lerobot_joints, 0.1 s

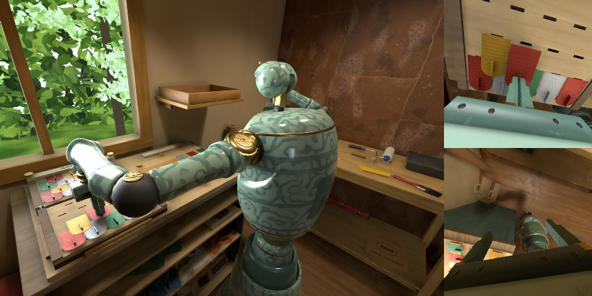R joints 154 91 -116 121 -137 150 -148, 337 -431 240, 0 1 -100, -86 -50 -1, 110. L joints 123 94 -115 96 -128 112 -35, 367 575 92, -5 0 -100, 1 -100 0, 3. Torso joints 285. Base. Camera -266 687 567, 62 -68 -40, -72 -69 6
{"right_j1.pos": 153.7, "right_j2.pos": 90.5, "right_j3.pos": -116.2, "right_j4.pos": 121.0, "right_j5.pos": -136.6, "right_j6.pos": 149.8, "right_j7.pos": -148.0, "right_grip.pos": 100, "left_j1.pos": 123.3, "left_j2.pos": 94.2, "left_j3.pos": -114.6, "left_j4.pos": 95.6, "left_j5.pos": -128.4, "left_j6.pos": 112.4, "left_j7.pos": -34.5, "left_grip.pos": 3, "t1.pos": 285.1, "forward.pos": 0.0, "left.pos": 0.0, "turn_left.pos": 0.0}

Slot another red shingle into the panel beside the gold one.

{"right_j1.pos": 153.7, "right_j2.pos": 90.5, "right_j3.pos": -116.2, "right_j4.pos": 121.0, "right_j5.pos": -136.6, "right_j6.pos": 149.8, "right_j7.pos": -148.0, "right_grip.pos": 100, "left_j1.pos": 122.9, "left_j2.pos": 94.0, "left_j3.pos": -114.9, "left_j4.pos": 95.4, "left_j5.pos": -128.0, "left_j6.pos": 111.2, "left_j7.pos": -34.0, "left_grip.pos": 0, "t1.pos": 285.1, "forward.pos": -0.1, "left.pos": 0.2, "turn_left.pos": 0.0}
